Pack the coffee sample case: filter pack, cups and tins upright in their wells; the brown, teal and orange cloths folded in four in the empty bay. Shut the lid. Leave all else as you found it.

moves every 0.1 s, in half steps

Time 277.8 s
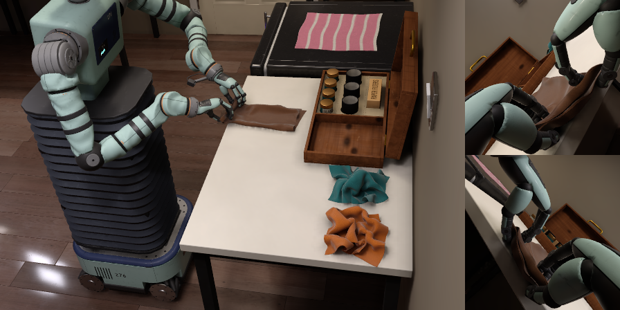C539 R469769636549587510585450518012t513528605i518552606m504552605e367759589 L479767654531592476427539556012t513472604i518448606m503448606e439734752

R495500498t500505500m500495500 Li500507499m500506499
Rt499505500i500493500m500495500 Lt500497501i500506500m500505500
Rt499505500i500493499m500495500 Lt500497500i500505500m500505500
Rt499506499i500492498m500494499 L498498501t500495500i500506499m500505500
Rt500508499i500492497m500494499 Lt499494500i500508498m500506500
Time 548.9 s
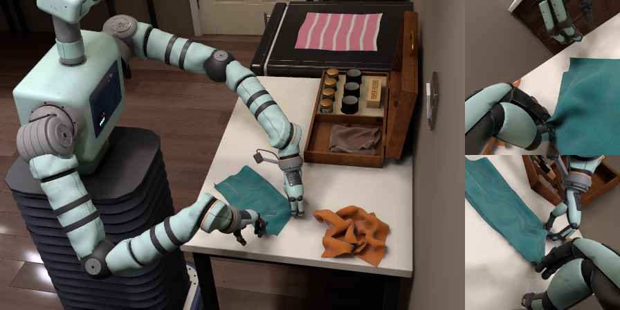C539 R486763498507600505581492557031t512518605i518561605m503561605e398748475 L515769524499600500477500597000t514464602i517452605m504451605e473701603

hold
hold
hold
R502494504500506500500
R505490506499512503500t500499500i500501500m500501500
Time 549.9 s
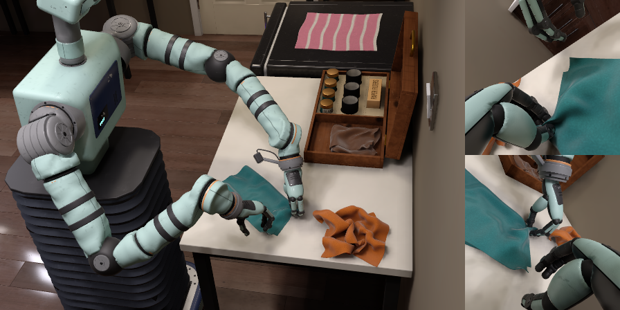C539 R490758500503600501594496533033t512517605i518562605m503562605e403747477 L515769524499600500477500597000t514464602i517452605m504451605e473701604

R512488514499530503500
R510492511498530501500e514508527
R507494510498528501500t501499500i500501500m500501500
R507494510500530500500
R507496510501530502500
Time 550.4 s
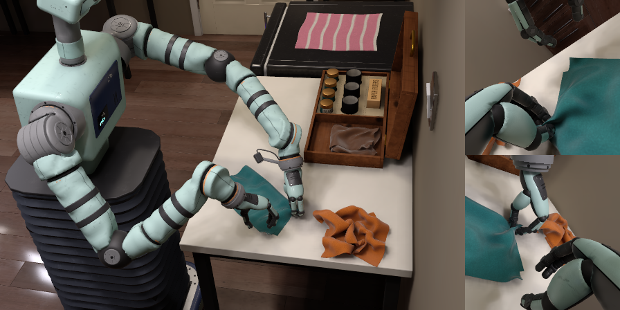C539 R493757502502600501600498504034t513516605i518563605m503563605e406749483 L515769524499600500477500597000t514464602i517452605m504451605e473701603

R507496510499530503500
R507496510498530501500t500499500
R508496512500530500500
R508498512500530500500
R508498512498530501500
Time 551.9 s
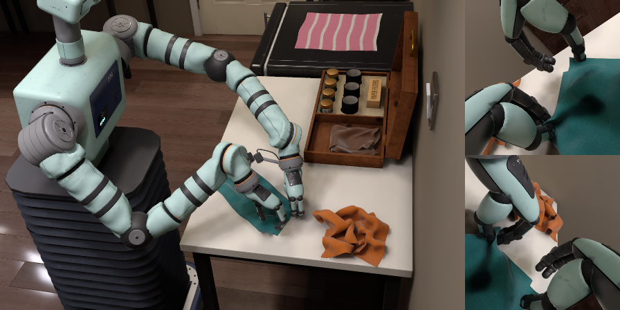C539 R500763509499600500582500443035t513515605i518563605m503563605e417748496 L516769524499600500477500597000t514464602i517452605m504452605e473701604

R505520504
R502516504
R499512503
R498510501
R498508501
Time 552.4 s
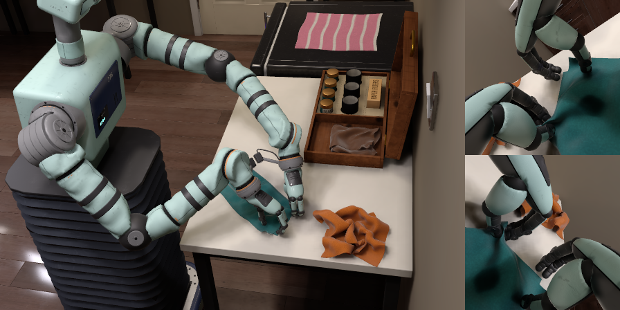C539 R500767510500600500582500443035t513515605i518563605m503563605e416748496 L516769524499600500477500597000t514464602i517452605m504452605e473701604

R501506502
R501504502
hold
hold
R496500502t500503500i500498500m500499500
Rt500507499i500495499m500498499
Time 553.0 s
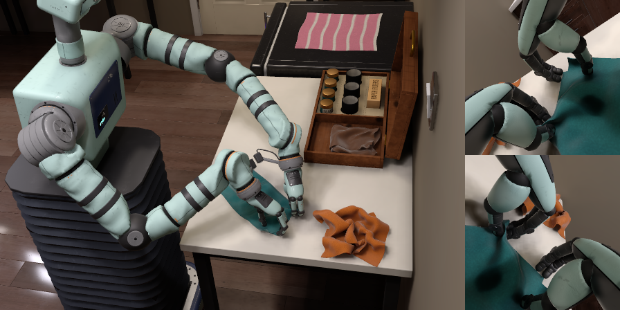C539 R500768510500600500582500443034t513516605i518563605m503563605e416748495 L516769524499600500477500597000t514464602i517452605m504452605e473701604

R496500505t500501500i500499500m500499500
R496500505t500506499i500496499m500497499
Rt501511498i500493499m500496499
R496500505t501515497i499490498m500494499
R496500505t501513496i499492498m500495499
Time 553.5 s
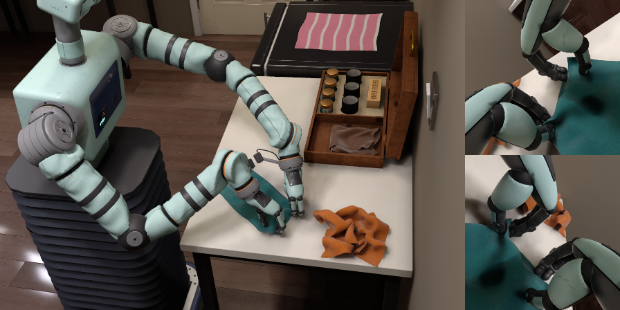C539 R499769511500600500582500443017t513527603i518554604m503558604e415749496 L516769524499600500477500597000t514464602i517452605m504452605e473701604

R495500503t501510497i500493498m500495499
R495498503m500496499
Rm500497500
R497498504t500504499i500496499m500497500
R496498505
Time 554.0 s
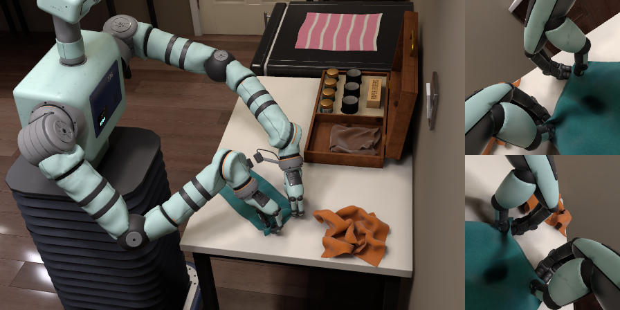C539 R498769511500600500582500443003t514535600i518549603m503552603e415749496 L516769524499600500477500597000t514464602i517452605m504452605e473701604

R495498503t500504500i499495500m500497500
R495498503t500504499i499495499
R495500503t500505499i499494499m500497500
R495500503t501507498i500493498m500496499
hold
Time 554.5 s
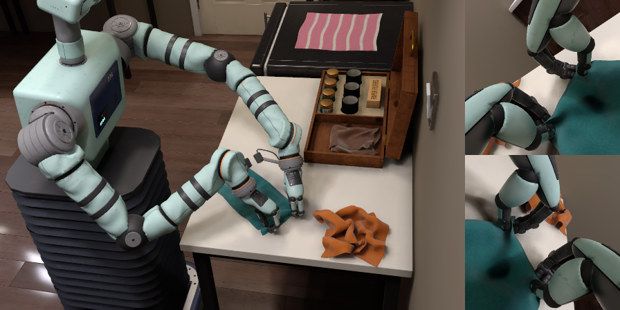C539 R497769512500600500582500443001t514535602i517549604m503550604e414750497 L515769524499600500477500597000t514464602i517452605m504452605e473701604

hold
Rt500507497i499492497
Rm500497499
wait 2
R498494501 L497498504
R499488503 L496492505e503488501
R497480504t501508497e509492495 L494482505
R494472505e511490490 L495474507
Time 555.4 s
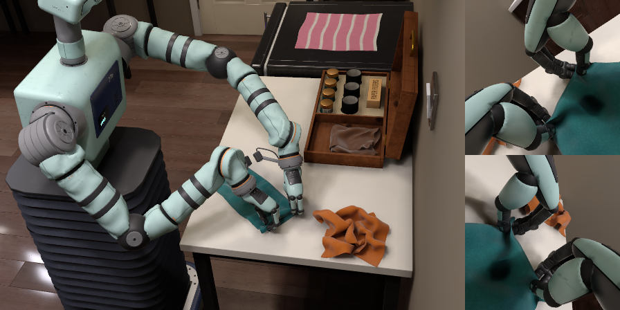C539 R497767512500600500582501443000t513536602i517549604m503548604e415750497 L515767524499600500477500597000t514464602i517452605m504453604e474698605

R494468505e513488491 L493468508t501490496
R495468507e513492500 L493468508
R495468507e513494507 L493468508
R495470507e513492503 L493468508
R495470507e513488495 L493468508
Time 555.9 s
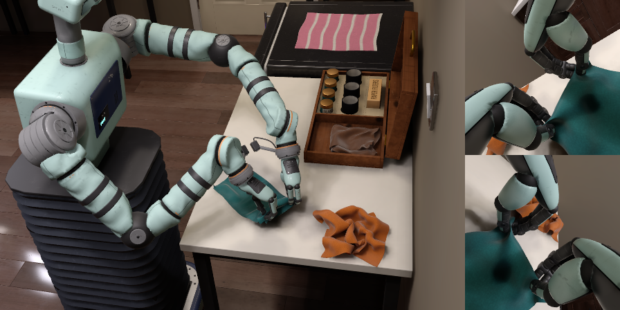C539 R496759514500600500582500443000t513536602i517549604m503548604e417748497 L514759526499600500477500597000t514464602i517452605m504453604e476690609

R492470506e513490500 L493470508
R492470506e513492504 L493470508
R494472505e513492503 L493472508
R496478505e511492499 L494476505
R496484505e509492495 L496484505
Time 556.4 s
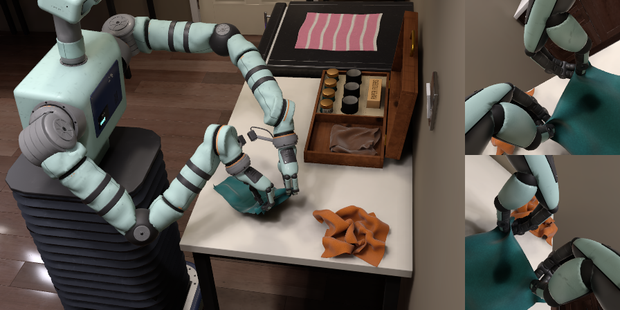C539 R495752516500600500582500443000t513536602i517549604m503548604e420746497 L513752527499600500477500597000t514464602i517452605m504453604e477684612

hold
L498496501
hold
hold
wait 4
R496496500
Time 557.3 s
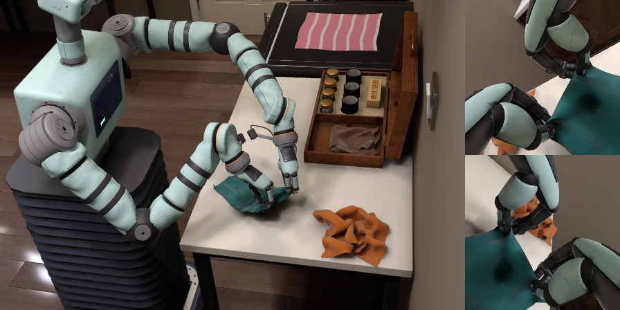C539 R495751516500600500582500443000t513536602i517549604m503548604e421745497 L513752528499600500477500597000t514464602i517452605m504453604e478684612

hold
hold
hold
Re509488478 L498498501
R498496501e518468443
Re523448423
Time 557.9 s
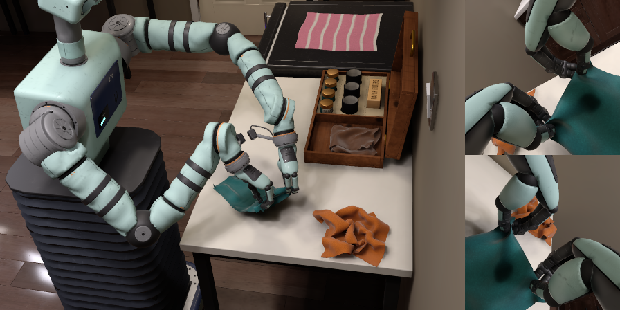C539 R495751516500600500582500443000t513536602i517549604m503548604e422743491 L513752528499600500477500597000t514464602i517452605m504453604e478684612

Re528432418
R498496501e530420422
Re530412431
Re531404442
R496496502e530400453
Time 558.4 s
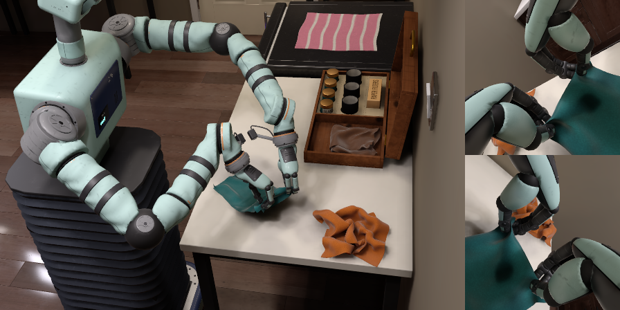C539 R495751516500600499582499443000t513536602i517548604m503548604e430721472 L513752527499600500477500597000t514464602i517452605m504453604e477684612

R494492501e523418470 L496490505
R493482504501498502500e513454486 L493480508
R490468512 L488468513500498500500
R487454518500498500500 L485456519500496500500
R485446519500496500500 L482448523
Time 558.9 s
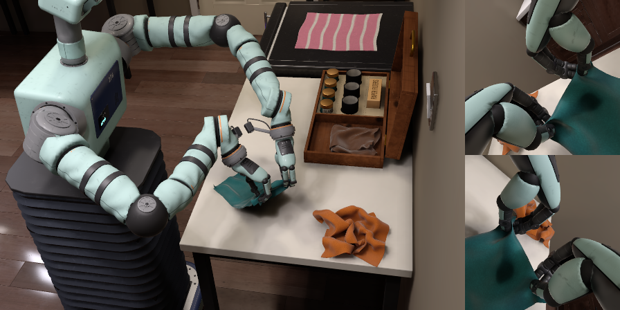C539 R493745518500600500583500444000t513536602i517548604m503548604e434707468 L511746530499600500475500597000t514464602i517452605m504453604e478678616

R484442522 L481444525500496500500
R484442522500496500500 L481442525
R484442522 L483440524501496502500
R490440521501494502500 L485440523501494502500
R498440519499488503500 L492440524500490500500e490454521
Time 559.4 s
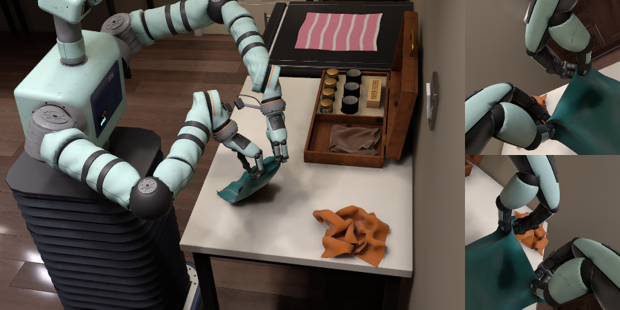C539 R490730523500600500585500447000t513536602i517548604m503548604e438696469 L507730536500600500471500596000t514464602i517452605m504453604e477665624

R504440516500484500500 L498440523500486500500e489450517
R511440512500480500500 L502438521501484502500
R514440511500480500500 L504438521503482501500
R515440512500480500500e508492512 L504442521502482499500
R520442512500478500500 L509444522500480500500
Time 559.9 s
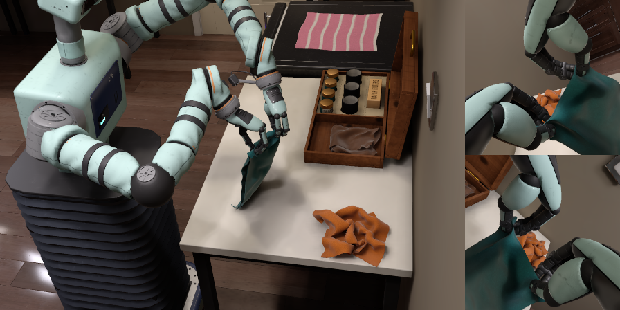C539 R494714527499600500593501464000t513536602i517548604m503548604e440690471 L508714542500600500457500590000t514464602i517452605m504453604e472651629

R526446511500476500500 L514446522500478500500
R532454510500474500500 L520454521500476500500
R541464510501470497500 L523464519500474500500
R547472509501470497500 L527468518500472500500
R549474508499470498500 L531470518502470499500
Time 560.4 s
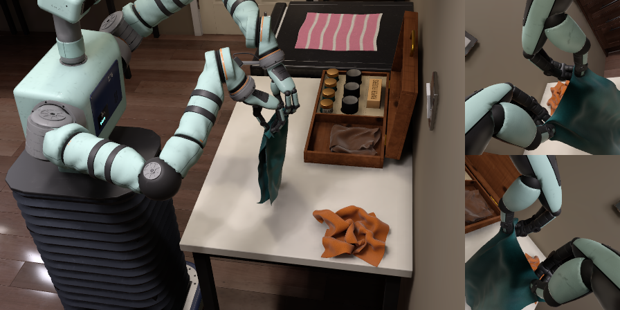C539 R505703530499600500599501490000t514536602i517548604m503548604e444691477 L515703547499600499436500577000t514464602i517452605m504453604e468643631

R549474508499470498500 L531472518502470499500
R548474507501470497500 L529474517500472500500e488482481
R539478507501476497500 L522478513500476500500e491486482
R527484504501484497500 L516482510501482497500
R515488503499490498500 L508488507501490497500
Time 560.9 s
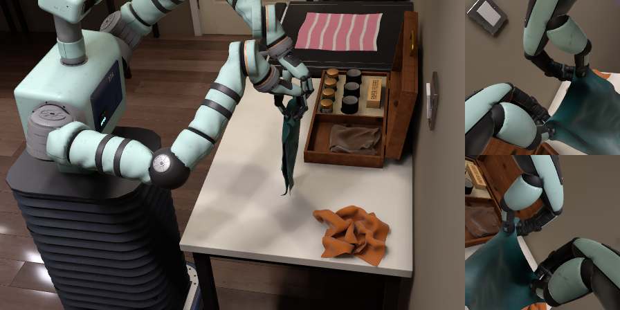C539 R517697531499600500599501514000t514536602i517548604m503548604e447690484 L523697551499600500420500559000t514464602i517452605m504453604e465638627

hold
hold
R496498500502500499500
hold
hold
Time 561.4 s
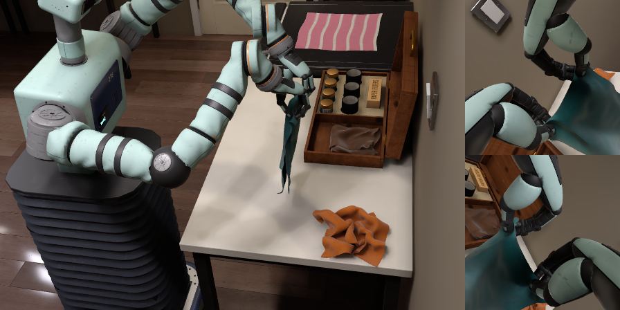C539 R518697532500600500599500516000t514536602i517548604m503548604e447690485 L523697552500600500419500558000t514464602i517452605m504453604e465638627

hold
R498496501
hold
hold
hold
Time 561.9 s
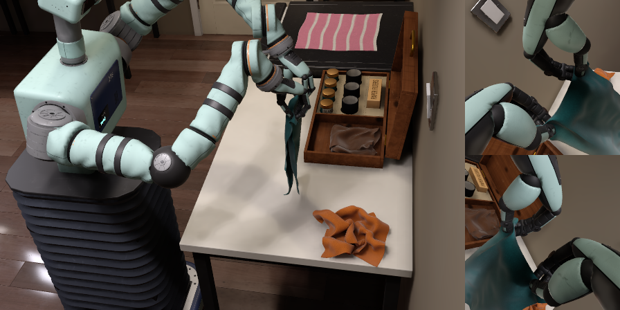C539 R518697532500600500599500516000t514536602i517548604m503548604e448690485 L523697552500600500419500558000t514464602i517452605m504453604e465638627

hold
hold
hold
hold
hold
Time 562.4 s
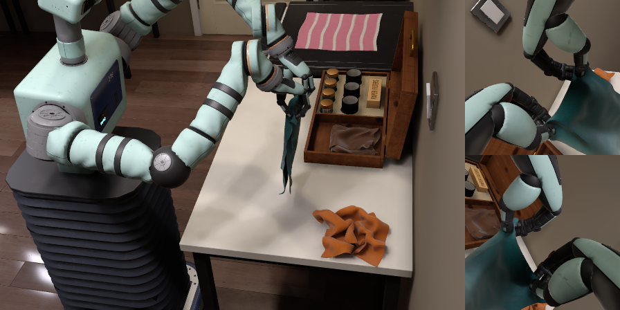C539 R518697532500600500599500516000t514536602i517548604m503548604e448690485 L523697552500600500419500558000t514464602i517452605m504453604e465638627

hold
hold
hold
hold
hold
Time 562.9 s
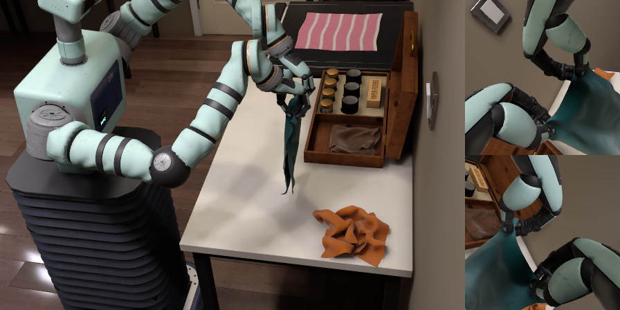C539 R518697532500600500599500516000t514536602i517548604m503548604e448690485 L523697552500600500419500558000t514464602i517452605m504453604e465638627

B500501500
B502507500
B506519500
L502498508 B510531499
B514541499
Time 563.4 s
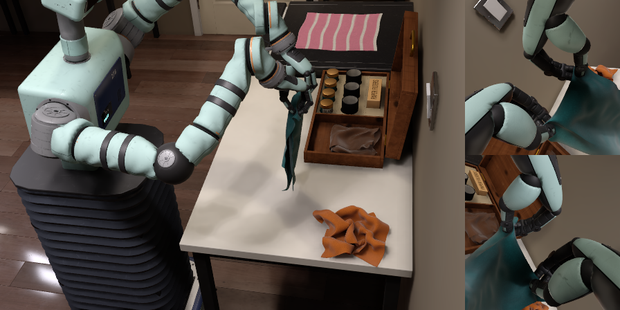C539 R521697537500600501599500516000t514536602i517548604m503548604e452690492 L526697557500600501419500559000t514464602i517452605m504453604e470638634

B516549499
B518555499
B519558499
B519558499
B518556499
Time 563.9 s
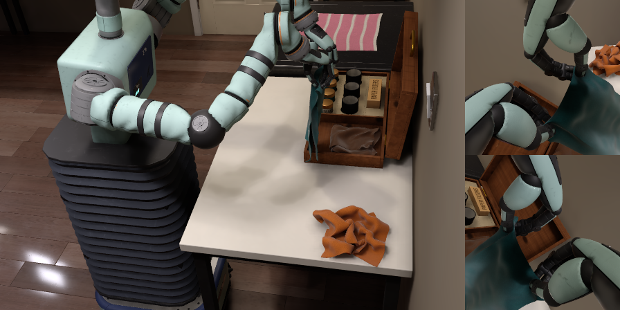C539 R538697565500600500599500515000t514536602i517548604m503548604e467690518 L544697585500600500419500559000t514464602i517452605m504453604e486638661

B516550500
B514542500
B511532500
B507521499
hold
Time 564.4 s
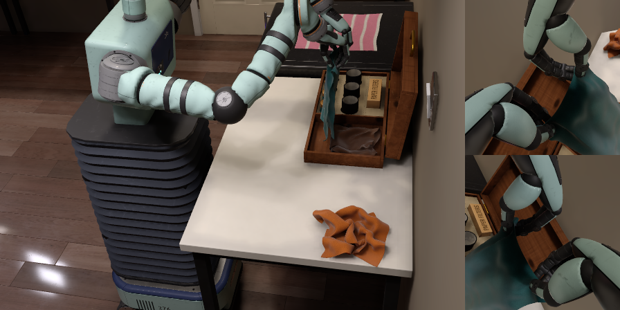C539 R550697585499600500599501515000t514536602i517548604m503548604e478690537 L555697605499600499419500559000t514464602i517452605m504453604e497637679

hold
hold
hold
hold
hold
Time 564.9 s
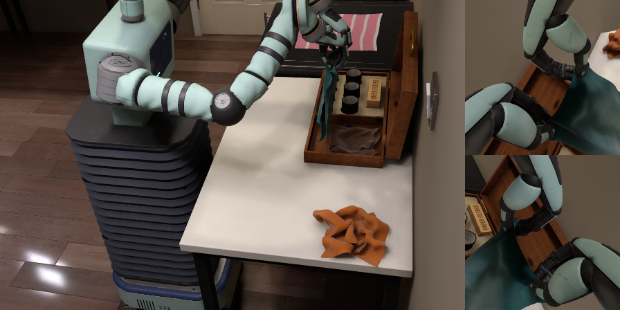C539 R549697583500600500599500515000t514536602i517548604m503548604e479690537 L554697603500600500419500559000t514464602i517452605m504453604e497638680

hold
hold
hold
hold
hold
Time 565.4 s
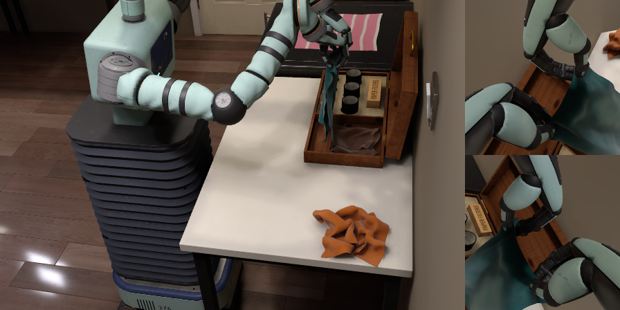C539 R549697584500600500599500515000t514536602i517548604m503548604e479690537 L555697603500600500419500559000t514464602i517452605m504453604e497638680

hold
hold
hold
hold
hold
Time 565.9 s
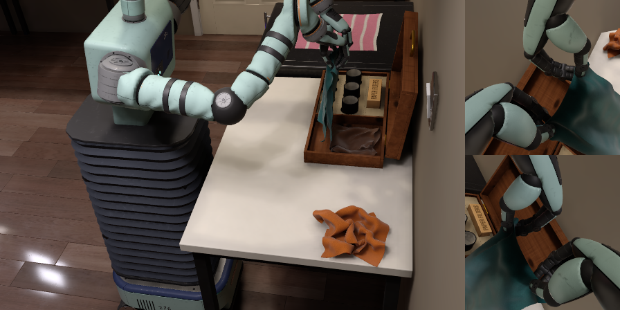C539 R549697584500600500599500515000t514536602i517548604m503548604e479690537 L555697604500600500419500559000t514464602i517452605m504453604e497638680

hold
hold
hold
hold
hold
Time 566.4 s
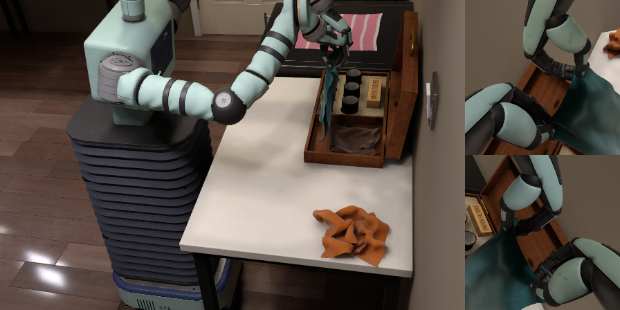C539 R549697584500600500599500515000t514536602i517548604m503548604e479690537 L555697604500600500419500559000t514464602i517452605m504453604e497638680

hold
hold
R505496502499500498500 L504498503499500498500
R513498503500500496500 L513498503500500496500
R521498502498500492500 L523498502498500492500
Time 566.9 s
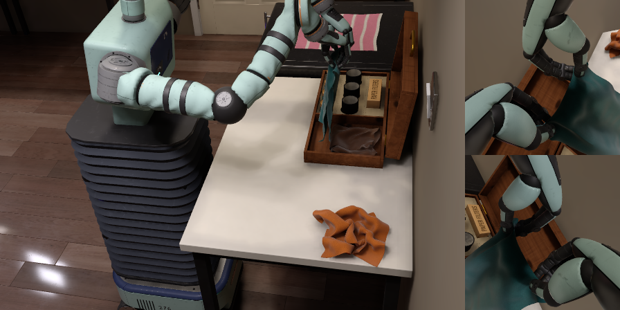C539 R550697584500600500599500515000t514536602i517548604m503548604e479690538 L556697604501600500419501559000t514464602i517452605m504453604e498638680

R530498502497500490500 L530498502497500490500
R536498504497500490500 L533498503497500490500
R539498505498500487500 L536498504498498487500
R539498505497498486500 L536500504498498487500
R536498504497498486500 L536498504496500488500
